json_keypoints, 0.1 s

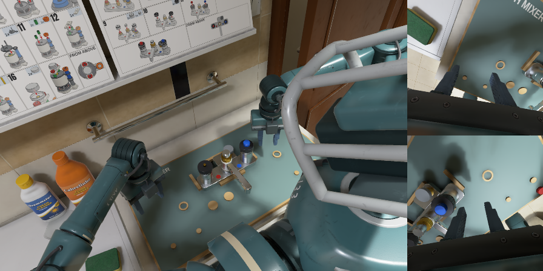R 410 -130 968, 0 0 -100, -52 -85 0, 36. L 412 281 978, 0 0 -100, 25 -97 0, 59. Base. Camera -57 310 1661, 63 -29 -72, -50 -86 -9
{"right": {"points": [409.8, -129.9, 1087.6, 424.8, -106.0, 967.6, 395.4, -153.7, 967.6]}, "left": {"points": [411.7, 281.1, 1098.5, 421.3, 242.4, 978.5, 401.7, 319.4, 978.4]}, "base": [0.0, 0.0, 0.000]}

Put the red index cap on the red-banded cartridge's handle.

{"right": {"points": [378.6, -164.2, 1073.0, 391.7, -139.9, 952.9, 365.1, -189.1, 953.1]}, "left": {"points": [411.6, 281.1, 1098.1, 421.2, 242.5, 978.2, 401.6, 319.5, 978.1]}, "base": [0.1, 0.1, 0.000]}
